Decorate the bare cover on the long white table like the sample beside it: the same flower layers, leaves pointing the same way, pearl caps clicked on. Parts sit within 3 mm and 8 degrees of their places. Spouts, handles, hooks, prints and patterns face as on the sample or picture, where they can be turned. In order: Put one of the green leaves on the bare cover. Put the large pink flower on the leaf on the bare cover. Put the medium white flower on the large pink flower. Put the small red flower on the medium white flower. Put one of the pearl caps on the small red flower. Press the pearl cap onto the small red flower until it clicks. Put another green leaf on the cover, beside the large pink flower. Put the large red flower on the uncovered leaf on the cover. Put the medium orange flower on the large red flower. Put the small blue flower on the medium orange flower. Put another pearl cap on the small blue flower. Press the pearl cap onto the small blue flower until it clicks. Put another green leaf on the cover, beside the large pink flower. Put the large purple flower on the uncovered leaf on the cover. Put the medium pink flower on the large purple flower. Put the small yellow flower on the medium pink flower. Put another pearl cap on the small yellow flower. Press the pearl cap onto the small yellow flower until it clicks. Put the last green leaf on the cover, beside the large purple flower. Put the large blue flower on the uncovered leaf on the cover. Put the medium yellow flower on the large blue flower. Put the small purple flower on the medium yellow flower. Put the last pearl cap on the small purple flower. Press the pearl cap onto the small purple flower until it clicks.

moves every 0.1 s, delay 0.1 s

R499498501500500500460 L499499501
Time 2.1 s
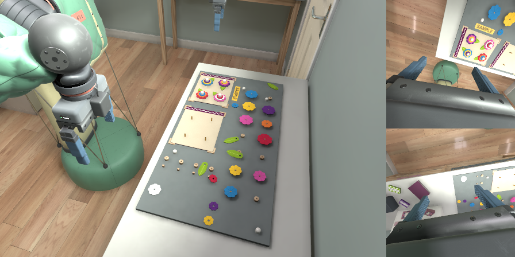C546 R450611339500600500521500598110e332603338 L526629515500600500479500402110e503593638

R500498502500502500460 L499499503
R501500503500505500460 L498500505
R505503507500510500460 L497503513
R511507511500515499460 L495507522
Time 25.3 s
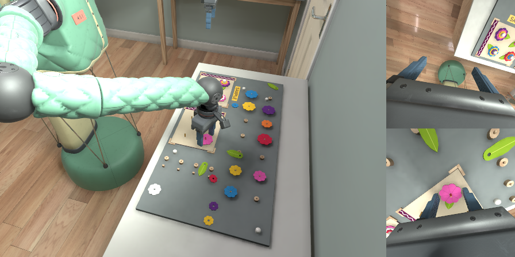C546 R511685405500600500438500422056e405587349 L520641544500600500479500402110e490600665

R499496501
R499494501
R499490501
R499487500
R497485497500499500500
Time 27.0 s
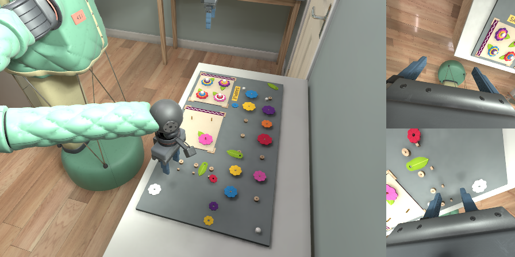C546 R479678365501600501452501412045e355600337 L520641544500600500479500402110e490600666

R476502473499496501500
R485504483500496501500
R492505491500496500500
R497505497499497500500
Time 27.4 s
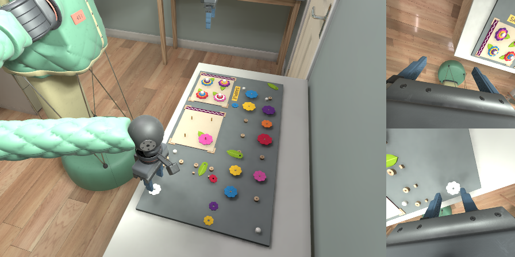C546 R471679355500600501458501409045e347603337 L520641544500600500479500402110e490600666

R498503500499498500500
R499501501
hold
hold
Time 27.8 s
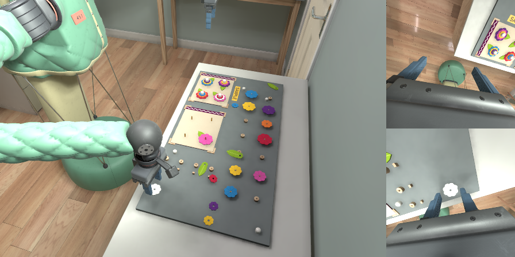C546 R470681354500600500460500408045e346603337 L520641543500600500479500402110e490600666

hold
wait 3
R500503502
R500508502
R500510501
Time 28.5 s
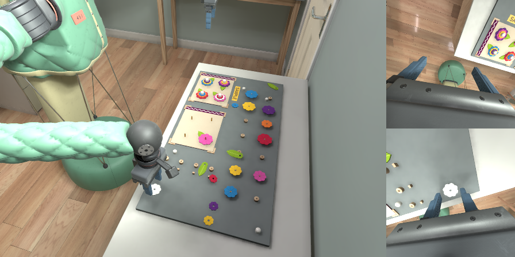C546 R471683354500600500460500408045e347604337 L520641544500600500479500402110e490600666

R499509501
R499505501
R499502501
hold
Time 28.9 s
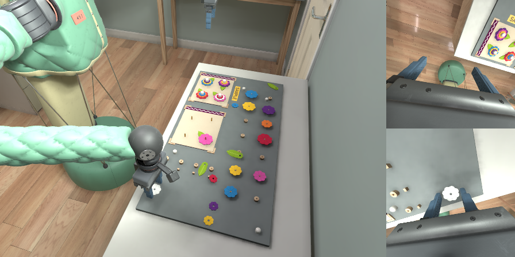C546 R471686354500600500460500408045e348604337 L520641543500600500479500402110e490600666

hold
R500498501500500500490
hold
hold
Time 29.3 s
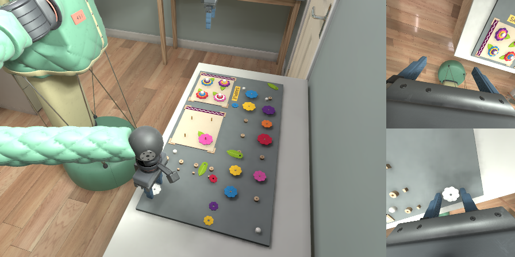C546 R471687354500600500460500408040e348604337 L520641543500600500479500402110e490600666

hold
hold
R499495502
R499492502
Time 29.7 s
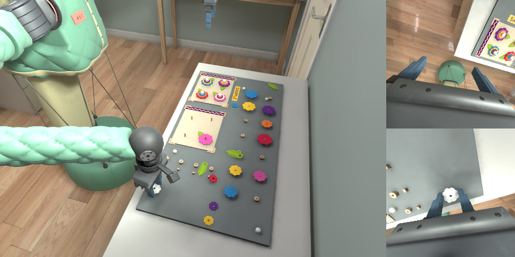C546 R471686354500600500460500408036e348604337 L520641543500600500479500402110e490600666

R499488501
R499485501
R502483505500499500500e508494500
R506484511e514491500
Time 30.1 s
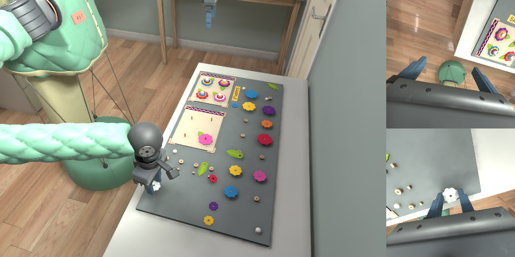C546 R471682354500600500460500408036e347604337 L520641543500600500479500402110e490600666

R514486521500498500500e524489500
R521490530500498500500e535486501
R527494539500497500500
R530497544500497500500
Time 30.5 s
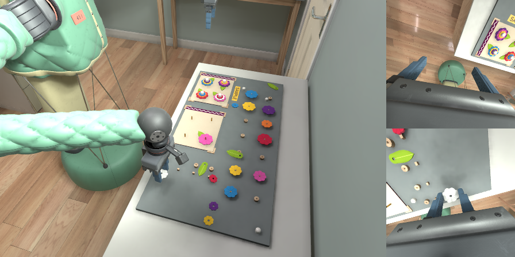C546 R479678366500600500464500407036e358598337 L520641544500600500479500402110e490600666

R531498545500497500500
R530498545500498500500
R531497545500498500500e553486510
R530498545500497500500e555486513
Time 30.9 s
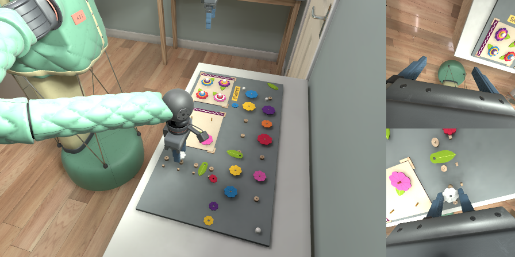C546 R493678385500600500467500406036e378593340 L520641543500600500479500402110e490600665

R529498543500497499500e551488514
R527500540500497499500
R521500530
R514500520501498500500
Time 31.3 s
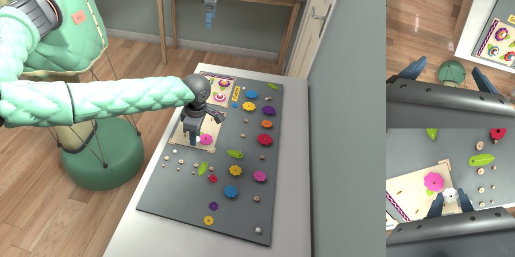C546 R504678401500600500471499404036e395589345 L520641544500600500479500402110e490600665

R506500510501498500500
R501500505
hold
hold
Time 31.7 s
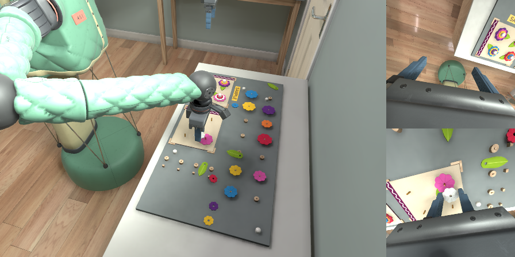C546 R506679403500600500473500404036e398589346 L520641543500600500479500402110e490600665

hold
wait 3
R503499502
R507500503
R510501504499499500500
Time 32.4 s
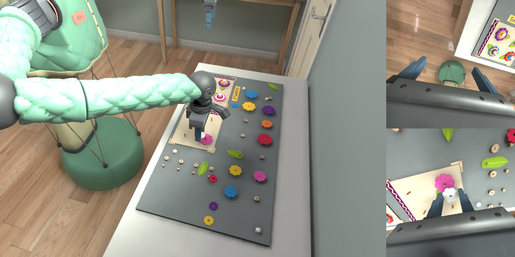C546 R507679404500600501473500404036e399589347 L520641544500600500479500402110e490600665

R511501503
R509502503
R506504502
R502505501
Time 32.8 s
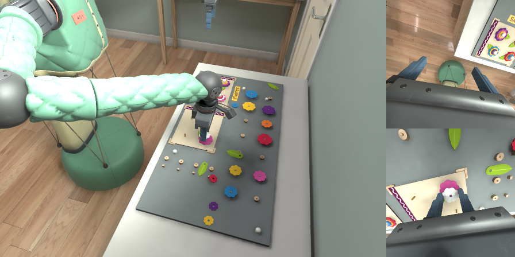C546 R511680404500600500473500404036e403589348 L520641544500600500479500402110e490600665

R500504501
R499503501
hold
R500501501
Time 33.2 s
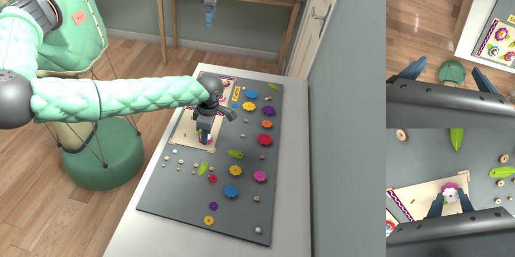C546 R512683405500600500473500404036e404590348 L520641543500600500479500402110e490600665

R500501501
R499501501
R499501501500500500508
hold
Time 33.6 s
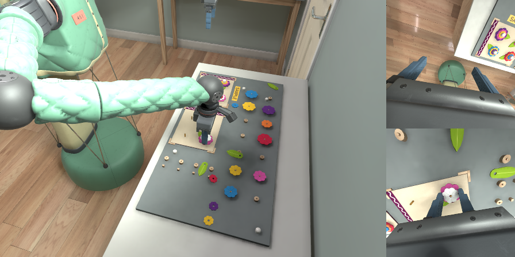C546 R512684405500600500473500404036e404591348 L520641544500600500479500402110e490600665

hold
hold
hold
hold
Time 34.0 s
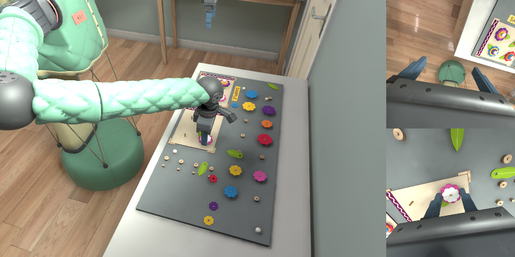C546 R512684405500600500473500404044e404591348 L520641544500600500479500402110e490600665

hold
R499495501e506496503
R499491501
R499486501
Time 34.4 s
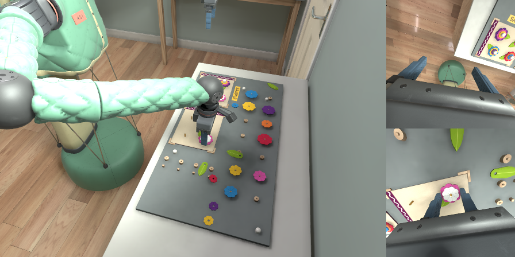C546 R512683405500600500473500404044e404589349 L520641543500600500479500402110e490600665

R499485499
R500486493500501499500
R501489485500503499489
R502493473500504500500
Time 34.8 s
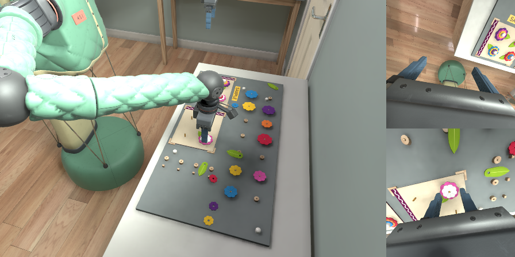C546 R512678401501600500472500404044e401589348 L520641544500600500479500402110e490600665

R503496463500504500500
R504498456500504500500e496503498
R504498453500505500500
R505498452499505500500
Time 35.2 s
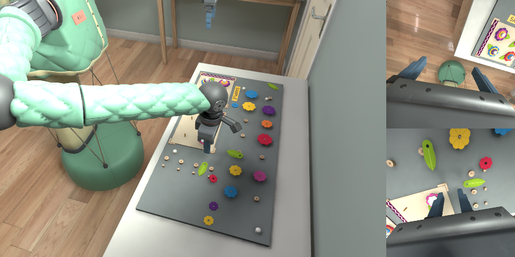C546 R514677384500600501465501406033e397590346 L520641543500600500479500402110e490600665

R504499454499505500500
R503500460500504500500
R502502468500504500500e504504501
R501504479499504500500e509501503
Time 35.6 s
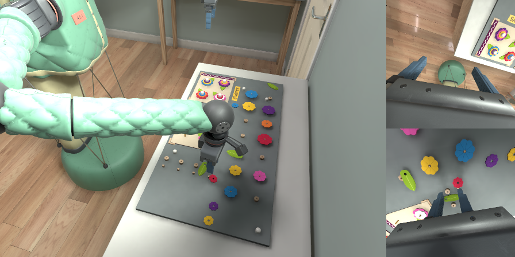C546 R516679366500600501459501409033e394592344 L520641543500600500479500402110e490600666

R501504491499504500500
R500504498499504500500
R500503500
R499501501
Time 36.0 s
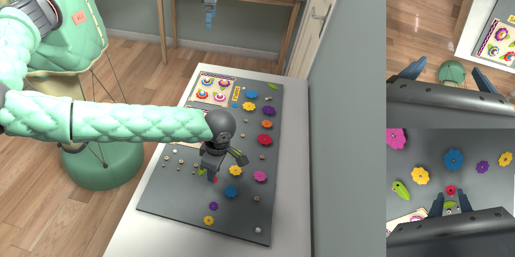C546 R516681363500600500455500411033e395592345 L520641544500600500479500402110e490600666

hold
hold
hold
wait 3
R499500501500505500500
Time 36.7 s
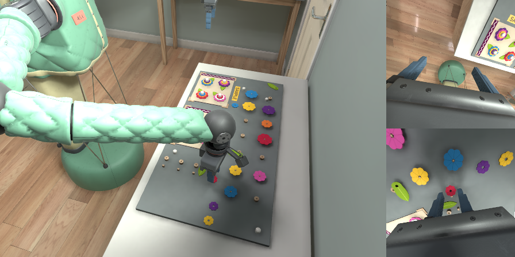C546 R516681363500600500455500411033e395592345 L520641543500600500479500402110e490600666

R499503501500509500500
R499505501500507499500
R499507501
R499507501500501500500
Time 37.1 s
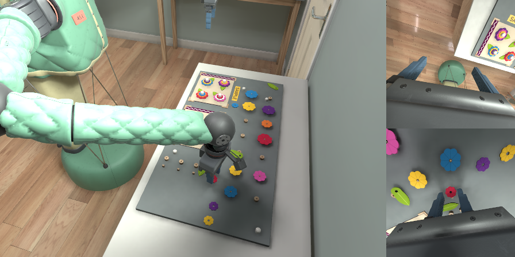C546 R516684363500600500447500415033e395593344 L520641543500600500479500402110e490600666

R500506501
R500504501
R499501501
hold
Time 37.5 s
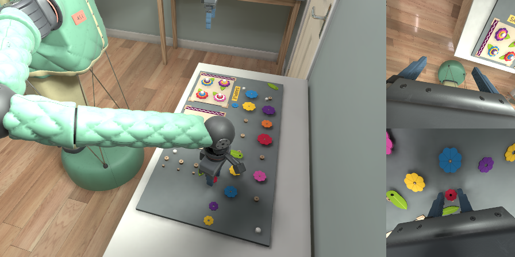C546 R516687363500600500447500415033e396594345 L520641543500600500479500402110e490600666

R499498501500500500493
hold
hold
hold
hold
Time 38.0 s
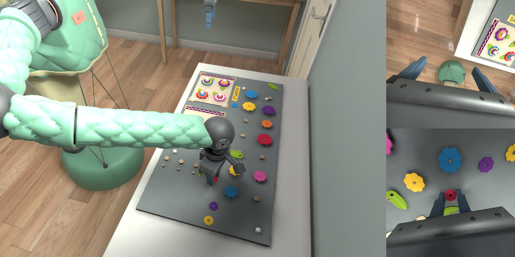C546 R516687363500600500447500415027e396594345 L520641543500600500479500402110e490600666

R500498501
R502498501
R504498500
R505498500
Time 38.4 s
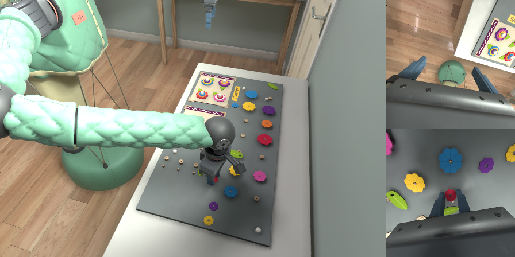C546 R517687363500600500447500415027e397594345 L520641543500600500479500402110e490600666

R505498500
R504497500500500500515
hold
hold
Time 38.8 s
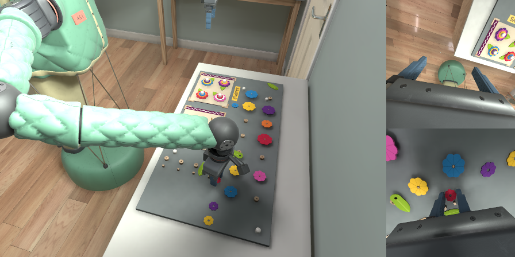C546 R519687363500600500447500415039e398594346 L520641543500600500479500402110e490600666

hold
hold
R499496501
R499493501
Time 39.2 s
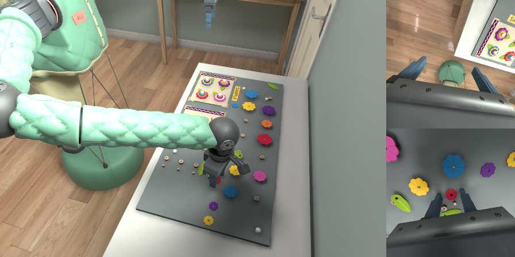C546 R519686363500600500447500415042e398594346 L520641543500600500479500402110e490600666

R499490501
R499488501500501500492
R499488501500507500500
R499490501500513500500
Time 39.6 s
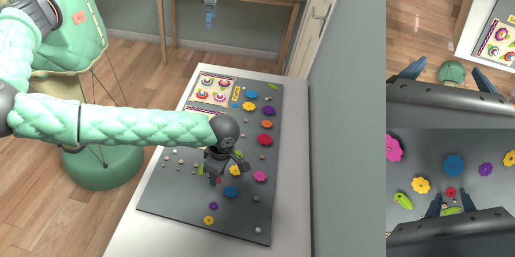C546 R519683363500600500445500416035e397593345 L520641543500600500479500402110e490600666

R499493501500516500500e510496504
R499496501499517500500
R499497501499517500500
R499498501500516500500
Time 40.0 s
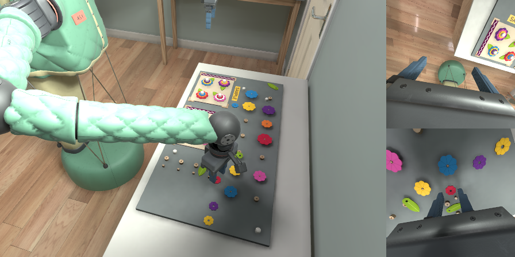C546 R519681363500600500430500429034e397591346 L520641543500600500479500402110e490600666

R499498501500510500500
hold
hold
hold
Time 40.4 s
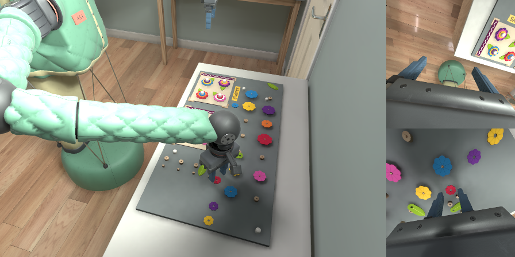C546 R519681363500600500420500440034e397591346 L520641543500600500479500402110e490600666

hold
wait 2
R499503501
R499508501
R499511501
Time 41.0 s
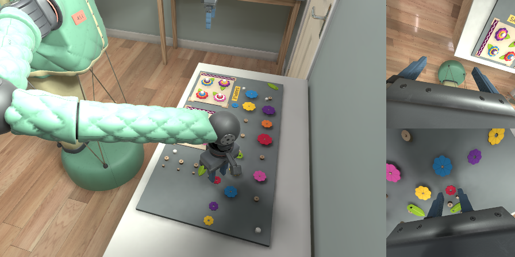C546 R519683363500600500420500440034e398592346 L520641544500600500479500402110e490600666

R499509501500501499500
R499506501
R499502501500500500500
hold
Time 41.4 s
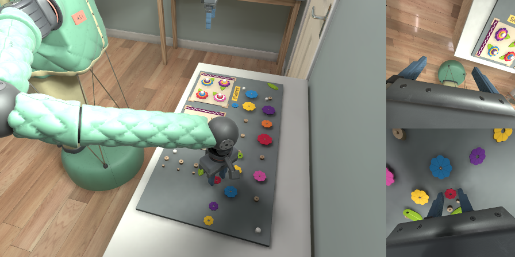C546 R519687363500600500420500441034e398594346 L520641543500600500479500402110e490600666

hold
hold
R499499501500500500490
hold
R499498501
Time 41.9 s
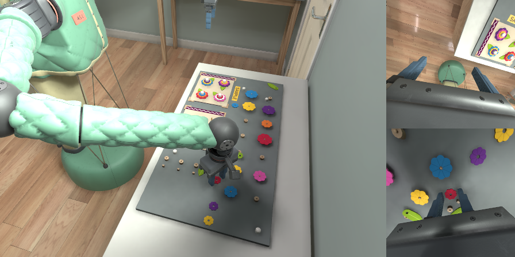C546 R519687363500600500420500440029e398594346 L520641543500600500479500402110e490600666

hold
R499496501
R499494501
R499490501
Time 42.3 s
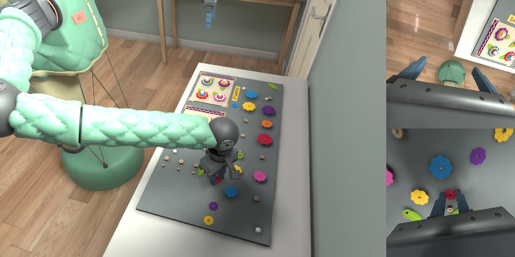C546 R519686363500600500420500440026e398593346 L520641543500600500479500402110e490600666

R499486501
R499483503500499500500
R498482508500498500500
R495484517500496500500e507494503
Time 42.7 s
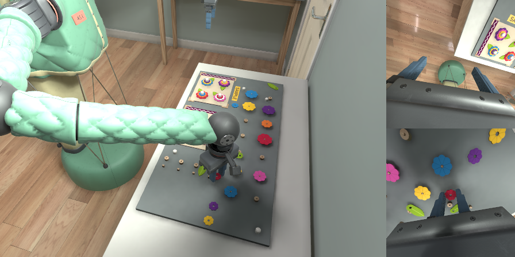C546 R519681364500600500420500439026e397592345 L520641543500600500479500402110e490600666

R492488527500495500500e507494503
R490492537500494500500e507496503
R488495544500494500500e507497503
R487498547500494500500
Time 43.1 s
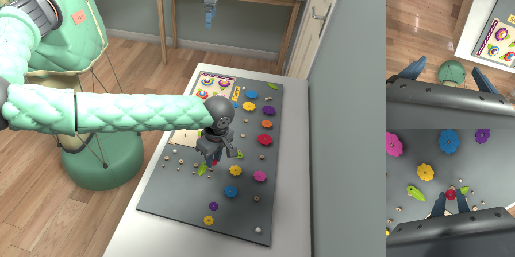C546 R515677378500600500426500433026e396589345 L520641544500600500479500402110e490600666

R486499548500494500500
R486499547500494500500
R487499545500494500500
R489500537500494500500e515497506
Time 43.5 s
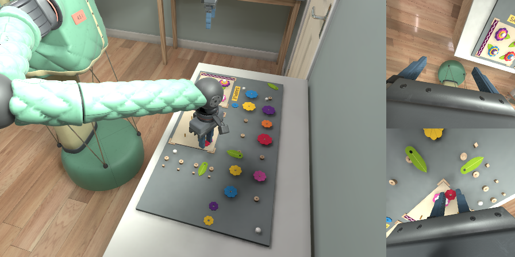C546 R510678397500600500432500427026e398589346 L520641544500600500479500402110e490600665

R492501528500494500500
R495500516501495500500
R497500508501497500500
R499499503500498500500
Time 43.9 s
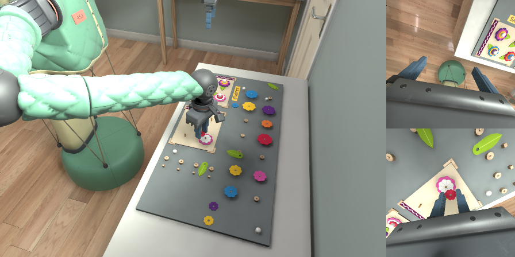C546 R507679405500600500437500422026e400588347 L520641544500600500479500402110e490599665

R499499501
hold
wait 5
R504499500
R508501500
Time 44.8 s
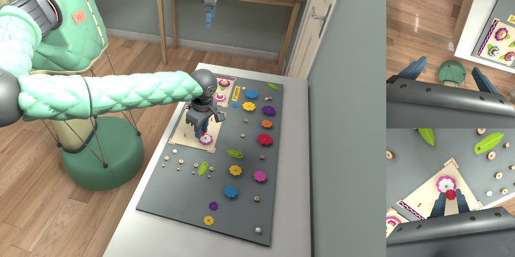C546 R507679405500600500438500422026e400588347 L520641543500600500479500402110e490599665

R510504500
R508505500
R504505500500500500500
R501504500
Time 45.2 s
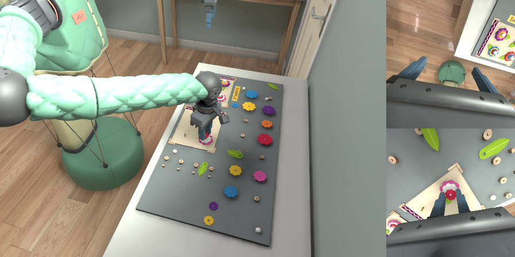C546 R511681405500600500438500421026e403589348 L520641544500600500479500402110e490599665

R499502500
R499501501
R499502501
R499502501500500500507
